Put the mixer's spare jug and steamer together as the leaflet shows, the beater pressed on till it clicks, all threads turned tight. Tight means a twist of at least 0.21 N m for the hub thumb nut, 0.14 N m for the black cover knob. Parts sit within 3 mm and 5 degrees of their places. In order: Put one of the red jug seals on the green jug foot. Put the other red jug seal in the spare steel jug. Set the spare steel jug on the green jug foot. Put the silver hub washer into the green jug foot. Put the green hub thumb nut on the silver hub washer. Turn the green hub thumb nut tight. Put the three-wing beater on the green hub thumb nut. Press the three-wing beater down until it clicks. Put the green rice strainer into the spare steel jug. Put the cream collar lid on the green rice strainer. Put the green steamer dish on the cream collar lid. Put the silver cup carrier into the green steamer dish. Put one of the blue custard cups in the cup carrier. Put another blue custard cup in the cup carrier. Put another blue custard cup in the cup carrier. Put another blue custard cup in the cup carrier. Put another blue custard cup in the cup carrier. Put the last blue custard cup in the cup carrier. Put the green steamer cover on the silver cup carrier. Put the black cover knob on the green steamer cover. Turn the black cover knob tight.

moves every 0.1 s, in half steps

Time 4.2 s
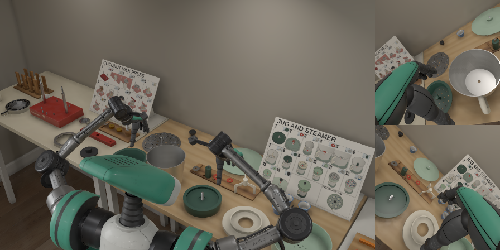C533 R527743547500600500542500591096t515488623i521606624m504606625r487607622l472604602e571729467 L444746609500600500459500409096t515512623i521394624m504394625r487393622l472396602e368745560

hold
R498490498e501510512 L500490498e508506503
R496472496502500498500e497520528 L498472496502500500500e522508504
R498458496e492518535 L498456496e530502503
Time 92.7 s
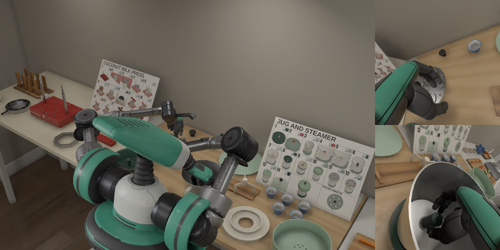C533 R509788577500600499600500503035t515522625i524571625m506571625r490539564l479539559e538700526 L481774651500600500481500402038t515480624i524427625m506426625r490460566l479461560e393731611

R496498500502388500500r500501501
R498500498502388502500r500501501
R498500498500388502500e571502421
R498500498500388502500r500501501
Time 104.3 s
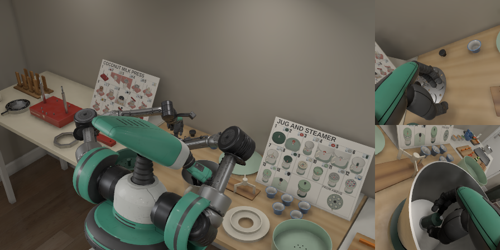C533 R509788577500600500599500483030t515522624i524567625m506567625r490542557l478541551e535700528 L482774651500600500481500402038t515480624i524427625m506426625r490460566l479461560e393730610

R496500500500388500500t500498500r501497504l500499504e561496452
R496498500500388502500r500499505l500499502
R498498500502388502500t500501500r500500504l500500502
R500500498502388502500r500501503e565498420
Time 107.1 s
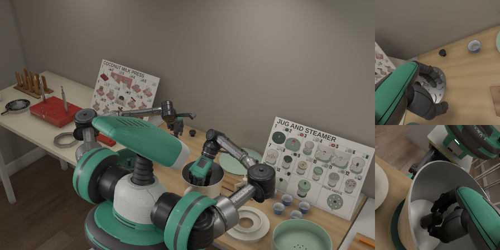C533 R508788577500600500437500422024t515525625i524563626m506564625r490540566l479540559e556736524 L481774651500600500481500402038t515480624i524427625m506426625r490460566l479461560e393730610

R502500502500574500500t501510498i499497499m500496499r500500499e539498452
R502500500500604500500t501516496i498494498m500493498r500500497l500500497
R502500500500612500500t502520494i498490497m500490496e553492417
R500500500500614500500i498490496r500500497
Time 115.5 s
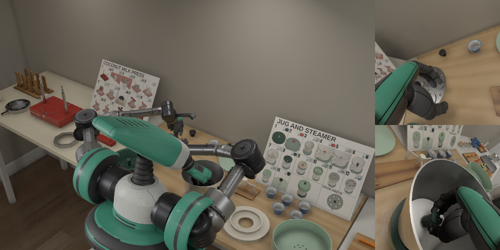C533 R508789577500600500597500475020t516527624i524562625m505562625r490543556l478542551e543714531 L481775651500600500481500402038t515480624i524427625m506426625r490460566l479461560e393731611

R500500496498588500500t501500500i500501500m500501500e420428514
R502498498500560500500t501499500i500502500m500501500e407412502
R504496500502494500500t501499500i500502500m500502500e463452492
R504498502502430502500t501499500i500503500m500503500e526494483
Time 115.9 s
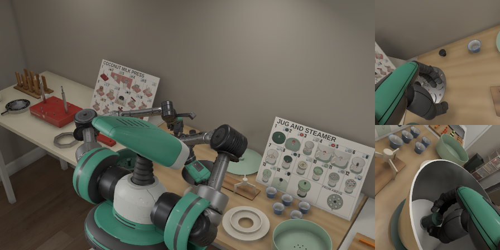C533 R508789577501600500581499442025t516524625i524564625m505564625r490543556l478542551e529701532 L481775651500600500481500402038t515480624i524427625m506426625r490460566l479461560e393731611

R502500500500400502500t500496500i500507500m500507500r500499501l500499501
R500500500500394502500t499495500r500497503l500500503
R498500498500394500500r500498506l500499504e551492459
R496498500500394500500t499500500i499502500m501502500r500499504l501497504
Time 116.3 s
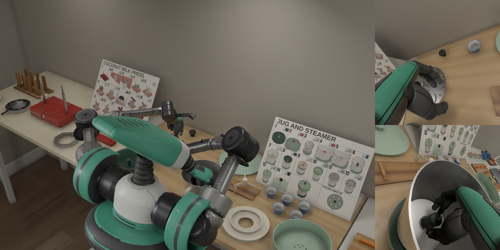C533 R509789577500600500599500511036t516520625i524570625m505571625r490540559l478541554e539700525 L481774651500600500481500402038t515480624i524427625m506426625r490460566l479461560e393731610

R498500500500394502500t499502500r500500503l501498504e580520444
R500498500502396502500t499503500r500500502l501499503
R500500498502396502500r500500502
R498500498502394500500r500500502l500500502
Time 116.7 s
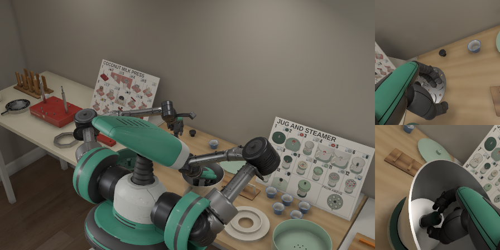C533 R509789577500600499566500575035t515522625i523571625m506572625r490540563l479539558e554703513 L482774651500600500481500402038t515480624i524427625m506426625r490460566l479461560e393730610

R496500500502394502500r500500502e557516416
R498500500502398502500r500500502
R500498500502404502500
R500498498500410502500l501500500e523508450
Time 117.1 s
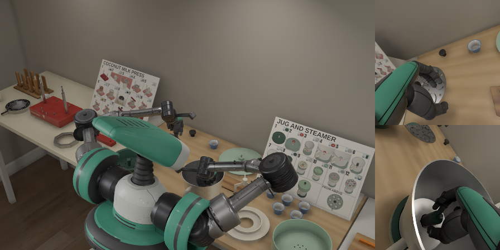C533 R508789577501600499499501600034t515522625i523571625m506572625r490540566l478539559e564706498 L481774651500600500481500402038t515480624i524427625m506426625r490460566l479461560e393731611

R500498500500418502500
R500496502502428502500
R500498504504432502500e534566483
R502498504502428502500e541608492
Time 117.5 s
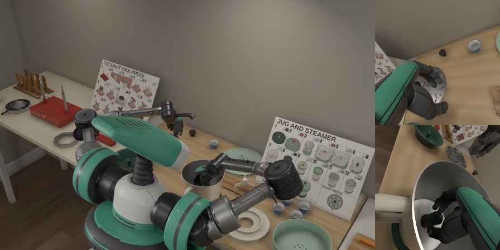C533 R508789577501600500447501585034t515522625i523571625m506572625r490540566l479539559e568711493 L481774651500600500481500402038t515480624i524427625m506426625r490460566l479461560e393731610

R504502500500422502500e534624506 Le500496500
R502502498500416502500e516606522
R502498500500408502500
R498502498500398500500
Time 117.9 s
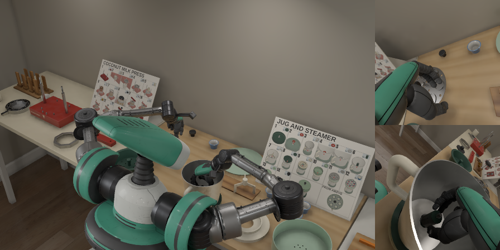C533 R508789577500600500409500541034t515522625i523571625m506572625r490540566l479539559e572732497 L482774651500600500481500402038t515480624i524427625m506426625r490460566l479461560e393730610

R498500500500394500500e472530577
R500500502500394500500t500505500i500497500m500496500
R500500502498396500500t500506500i500496500m500495500e455508586
R498502500498408500500t500506500i500496500m500495500
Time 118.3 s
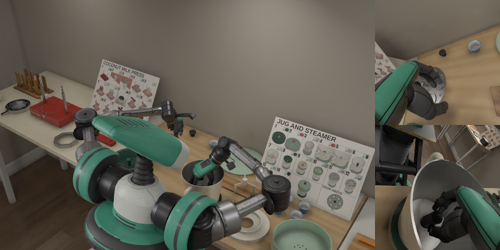C533 R508789577499600500405500468028t515526625i523569625m506568625r490540566l479539559e565738513 L481775651499600500481500402038t515480624i524427625m506426625r490460566l479461560e393730610

R498498500500444498500t500505500i500496500m500495500
Rt500500499i500496500m500495500
R500500498i500496500m500497500
Rt499503499i501500500m500498499
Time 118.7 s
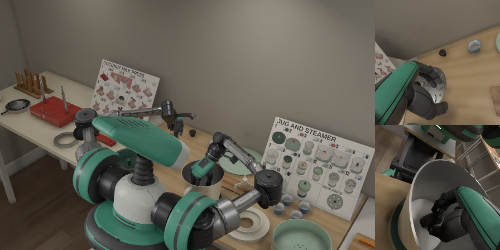C533 R508789577500600500416500446024t516526624i523565625m506565626r490540566l479539559e561738519 L481774651500600500481500402038t515480624i524427625m506426625r490460566l479461560e393730610

R502500500498512498500t501514497i500497499m500495498r500500499l500500499
R502500500498548500500t502526492i499491497m499489495r500500497l500500498e522494466
R500500500500582500500t504536485i497484494m499483492l501500497
R500498498502598500500t504536485i497483494m499482492r500500497e542486424
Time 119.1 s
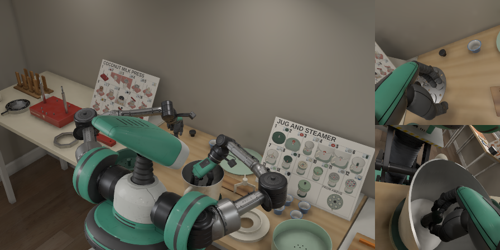C533 R508789577500600499404500473020t515530624i524564625m506564625r490540563l479539557e565737512 L481774651500600500481500402038t515480624i524427625m506426625r490460566l479461560e393730610

R498498500502600500500r500500497l501501497
R498498500500600500500m499482492
R500498500500598500500r500500497l500500498e521464432
R500498500502594500500t505535484r500501497l500500498
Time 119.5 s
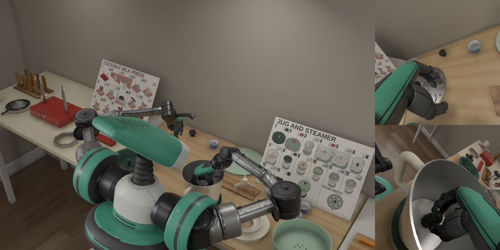C533 R508789577501600499410501543019t515530624i523564625m506564625r490540560l479540554e572732497 L481774651500600500481500402038t515480624i524427625m506426625r490460566l479461560e393730610

R500498502502590500500
R500498502500586502500r500501498l500501498e496448477
R498498500500582502500e495462489
R498500500500584500500e500500502
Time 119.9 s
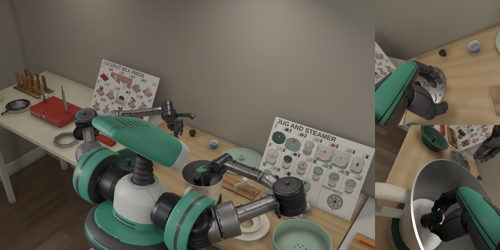C533 R508789577500600500451500587019t515530624i523564625m505564625r490541557l478541552e572723491 L481774651500600500481500402038t515480624i524427625m506426625r490460566l479461560e393730610

R500500500498592498500r500501499l500501499e500522522
R500498502500590500500
R500498502500576498500
R502498502500562498500r499502499
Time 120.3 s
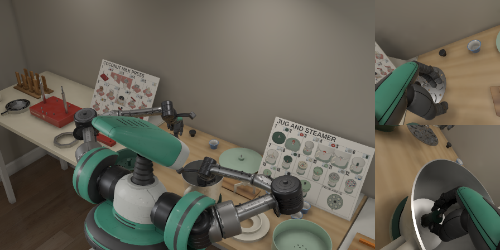C533 R508789577500600500508500600019t515530624i523564625m505564625r490542556l478542551e571726497 L481774651500600500481500402038t515480624i524427625m506426625r490460566l479461560e393730610

R502498502498556498500e481488548
R502498502498556500500
R502498502498556498500
R502498502498556498500
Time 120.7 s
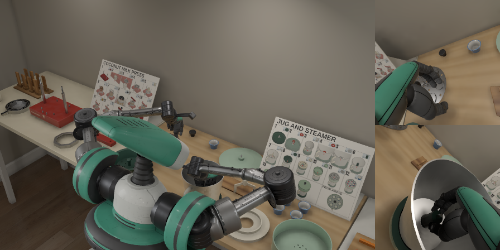C533 R508789577500600500546500589019t516530624i523564625m505564625r489543556l478542551e567724507 L481774651500600500481500402038t515480624i524427625m506426625r490460566l479461560e393730610

R502498500498556498500e470490551
R504498500498556500500e465480549
R504498500498556498500
R504498500498556498500
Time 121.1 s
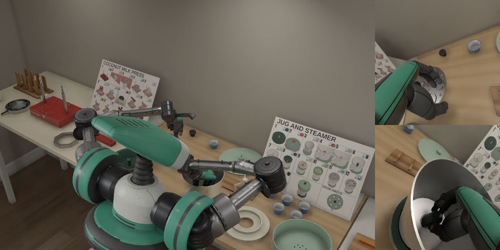C533 R508789577500600501576500565019t516530624i523564625m505563625r489543556l478542551e560722517 L481774651500600500481500402038t515480624i524427625m506426625r490460566l479461560e393730610

R504498500498556498500e465502545
R504498500498556500500e462482538
R504498500498556500500e458468534
R504498500498556500500
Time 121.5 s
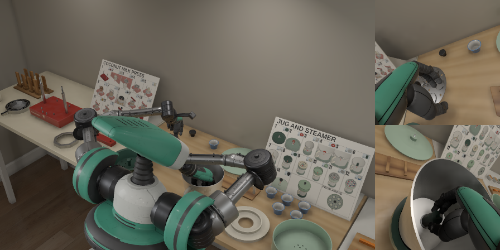C533 R508789577500600501595500531019t516529624i523564625m505563625r489543556l478542551e553719524 L481774651500600500481500402038t515480624i524427625m506426625r490460566l479461560e393730610

R504498498498556498500e471500529
R504498498498556500500e467486525
R504498498498556500500e461472522
R504498498498556500500e464470520
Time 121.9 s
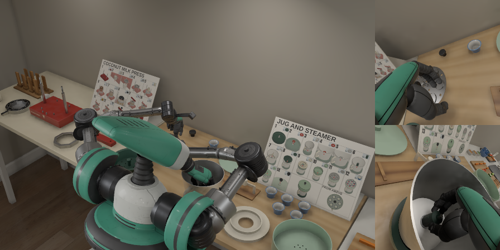C533 R508789577500600501600500493019t515529624i523563625m505563625r489543556l478542551e546716529 L481774651500600500481500402038t515480624i524427625m506426625r490460566l479461560e393730610

R504498498498556500500e468480517
R504498498498556500500e467476513
R504498498496556500500e465474512
R502498496496556500500e451456509
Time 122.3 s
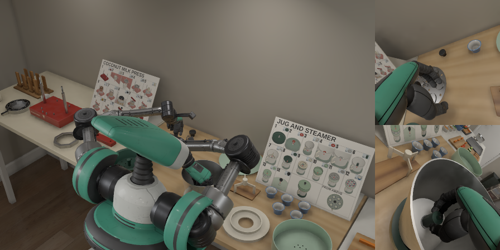C533 R508789577500600501590500456019t512529624i523562625m506563625r489543556l478542551e539711532 L481775651500600500481500402038t515480624i524427625m506426625r490460566l479461560e393730610

R502498496496556500500e425428502
R502498496500546500500e420430500
R502496496500526500500
R502496496498510502500t513537485i498487495
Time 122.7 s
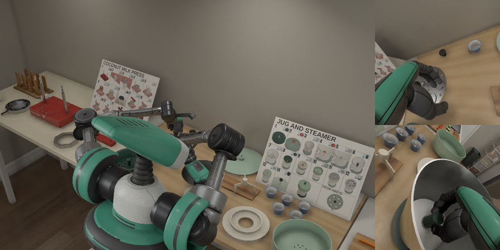C533 R508790577501600501573500432019t509529624i523561624m506564625r489543556l478542551e526700532 L481775651500600500481500402038t515480624i524427625m506426625r490460566l479461560e393730610

Re496496500
hold
Rt515538484
hold
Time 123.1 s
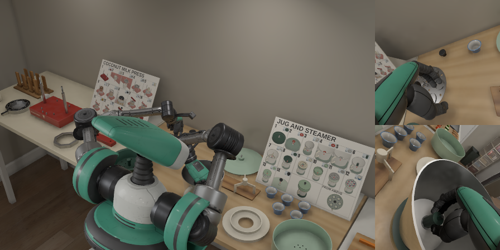C533 R508790577500600501572500431019t509528624i524560624m506564625r489543556l478542551e526700532 L481774651500600500481500402038t515480624i524427625m506426625r490460566l479461560e393730610

hold
Rt509522494i498493498m500490496
Rt501502500i500499500m500499500
Rt500499500i500501500m500501500
Ri500502500m500502500
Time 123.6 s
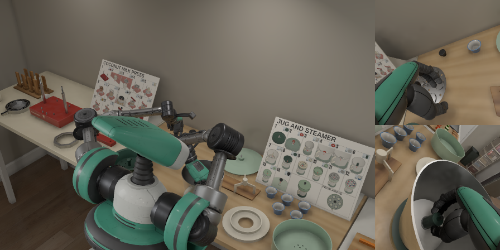C533 R509789577500600500572500431023t508525625i524561625m506564626r489543556l478542551e526699532 L481774651500600500481500402038t515480624i524427625m506426625r490460566l479461560e393730610

Rt501500500i500503500m500502500
R498500498t501500499i500503500m500503500
Rt503495499i500508500m500507499r500499502l500499501
Rt506496500m500505500r500498506l500499503
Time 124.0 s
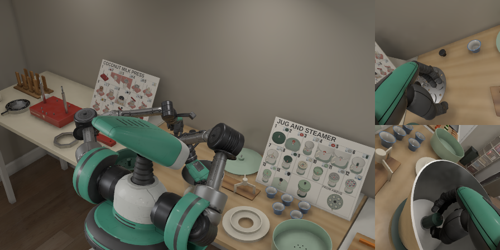C533 R509789577500600500572500431029t509523624i524566625m506569625r490543556l478541551e526700532 L481774651500600500481500402038t515480624i524427625m506426625r490460566l479461560e393730610

Ri500505501m500503500r500499504
Rt503501500r501497504l501499505
Rr501498504
Rt501502500l500500503
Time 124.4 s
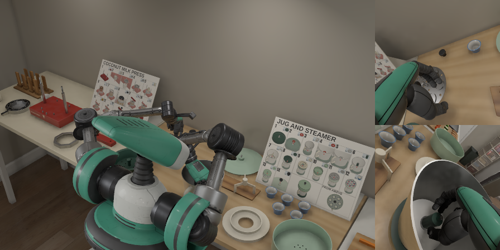C533 R509789577500600500572500431035t514521624i524571626m506572625r490539563l478540557e526700532 L481774651500600500481500402038t515480624i524427625m506426625r490460566l479461560e393730610

Rr500500502l500500502
Rr499501502l501499502
Ri500501500l501499502
hold
Rr500500501
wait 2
R500498498502500500500
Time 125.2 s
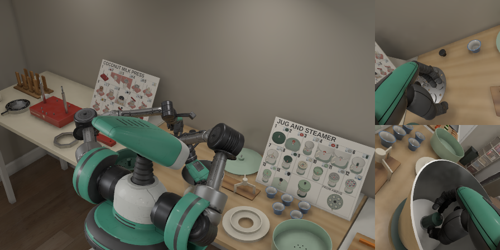C533 R508789577500600500572500431035t515522624i524572626m506572625r490540566l479539560e526700532 L481774651500600500481500402038t515480624i524427625m506426625r490460566l479461560e393730610

hold
R500500500500480500500e512504497
R498502500498438500500e543520492
R498500500500404500500e562522482
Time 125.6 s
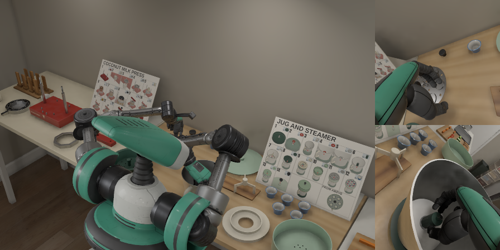C533 R508789577500600499588500453035t515522624i524572626m506572625r490540566l479539560e529701532 L481775651500600500481500402038t515480624i524427625m506426625r490460566l479461560e393730610

R500498500502390500500
R500498500502388500500
R498498500500388500500e557494454
R498500500500388500500t500504500i500494500m500495500
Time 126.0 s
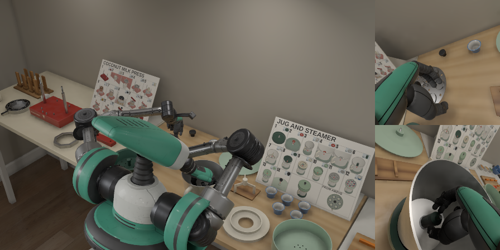C533 R508789577500600500595500531034t515522624i524571626m506571625r490540566l479539560e541700524 L481774651500600500481500402038t515480624i524427625m506426625r490460566l479461560e393730610

R498500500502388500500
R498500498502408500500t500504500i500494500m500495500
R500498498500450500500t500499500i500494500m500495500
Ri500494500m500495500
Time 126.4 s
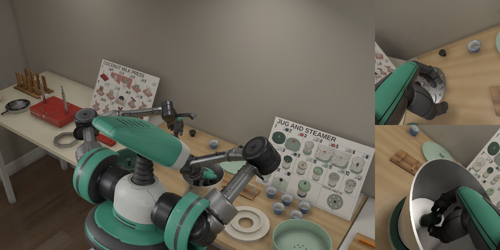C533 R509789577501600500567500574025t515525624i524564626m506564625r490540566l479539560e552701514 L482774651500600500481500402038t515480624i524427625m506426625r490460566l479461560e393730610

Ri500499499m500495500
Rm500494500
R498500498500510502500t501512498i499491498m500495498r500500499l500500499
R498500498500528500500t502525493i498484496m499489494r500500497l500500497
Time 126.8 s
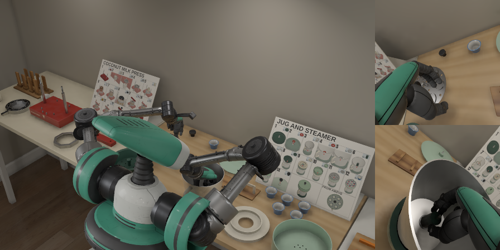C533 R509789577500600500571500571021t515526624i524562626m506561626r490540566l479539559e552701514 L482774651500600500481500402038t515480624i524427625m506426625r490460566l479461560e393730610

R498500498500542500500t504536486i497479493m499483491l501500497e473500531
R500500498500550500500i496480492r500500497
R500500498500550500500t507535486i495479492m499482491r500500497l501501497
R500500498500550500500i495480492e470506533
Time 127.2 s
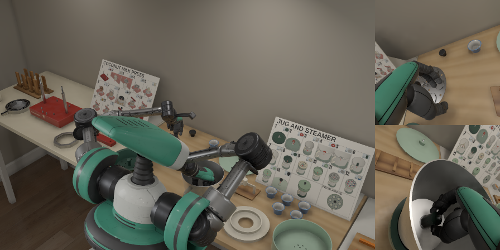C533 R508789577500600501590500543018t509528624i526559626m506561625r490540562l479540555e547701520 L481775651500600500481500402038t515480624i524427625m506426625r490460566l479461560e392730610

R500500498498550500500t512535485r500500497l500500498
R500500496498552500500t514535485r500501497l500500498
R500500498500552500500
R500500498500550500500t516534485m499481490r500501498l500501498
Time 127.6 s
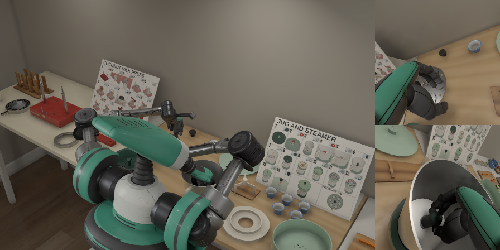C533 R508789577500600501600500509016t506529623i528557625m507561625r490540558l479540553e542703525 L481774651500600500481500402038t515480624i524427625m506426625r490460566l479461560e393730610

R500500498500544500500t518534485i492482492r500501498e480508520
R500500498498532500500
R500500500498522500500t521535485i493481491m495480490r500501499l500501499
R498500500500518500500
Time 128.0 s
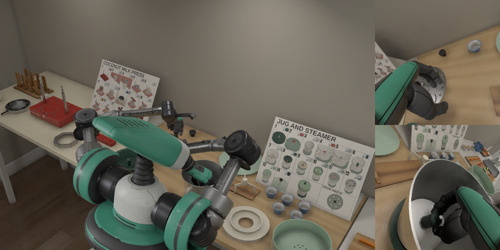C533 R509789577500600500599500488016t506528623i522560626m503558624r490542557l478541551e539705528 L481774651500600500481500402038t515480624i524427625m506426625r490460566l479461560e393730610

R498500500500518500500t523536484m499483492r499501499
R500500500500518502500i498477490m504491496r499501499
R500500502500498500500
Ri502477491m500489495
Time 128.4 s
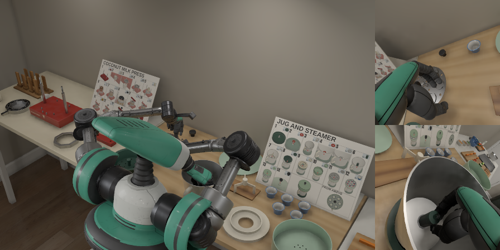C533 R508789575501600500599499484014t512529623i517561626m505554623r490542556l478542551e539705529 L481774651500600500481500402038t515480624i524427625m506426625r490460566l479461560e393730610

Rm500492496r500501500
Rt506533486i501478491m500492495
R503500510502500500500
R500500502500500500500
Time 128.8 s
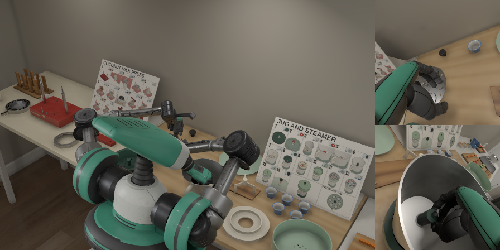C533 R508789576501600500599499484006t512533622i524563626m505545618r490543556l478542551e539705529 L481774651500600500481500402038t515480624i524427625m506426625r490460566l479461560e393730610

Rt507531487i495472490m500496500
Rt508530487i495474491
R500500502
Rt508531486i493473489m499492496
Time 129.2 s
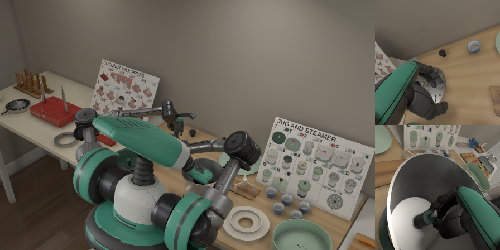C533 R509789575501600499599498483000t514543621i529554626m506549621r490543556l478542551e539705529 L482774651499600500481500402038t515480624i524427625m506426625r490460566l479461560e393730610

Ri489478491m498489495
hold
Ri492481492
Rt505522488i492482492m497489495
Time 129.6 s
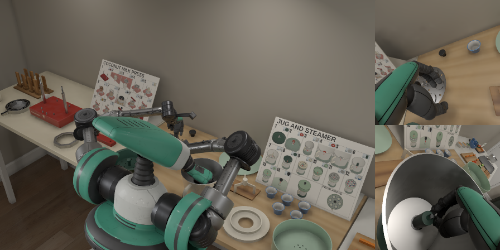C533 R509789575502600499599498484000t515544621i525551626m508549622r490543556l478542551e539705529 L482774651500600500481500402038t515480624i524427625m506426625r490460566l479461560e393730610

Rt503509494i496492496m498498498r500499502l500500501
Rt501489501i498508500m498515503r500498507l501498506
Rt501477502i498518500m498523504r500498508l501498507
Rt502474504i500519500m499521504
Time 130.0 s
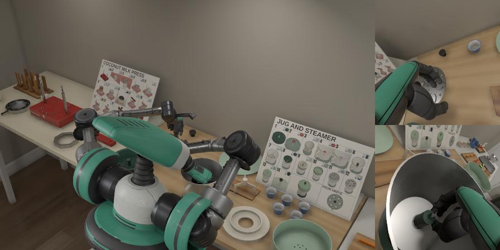C533 R508789576501600499599499484021t514530622i524564626m506567626r490541563l479540557e539705529 L481774651500600500481500402038t515480624i524427625m506426625r490460566l479461560e392730610

Rt503477503i500513500m499511501r500499503l500499503
Rt501491501r500500502
Rt500501500i499501500m500500499
Rt499505500r500500501
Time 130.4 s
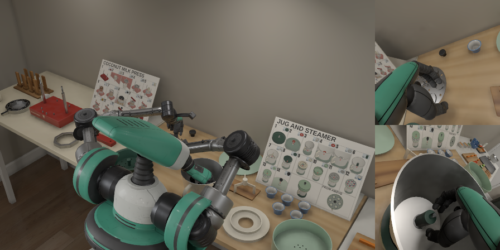C533 R508789576501600500599499484040t516518624i524572626m505573626r490541566l478539559e539705529 L481774651500600500481500402038t515480624i524427625m506426625r490460566l479461560e392730610

Ri500499500
Rt499503500m501499500
hold
Rt500502501
R500500502500496500500
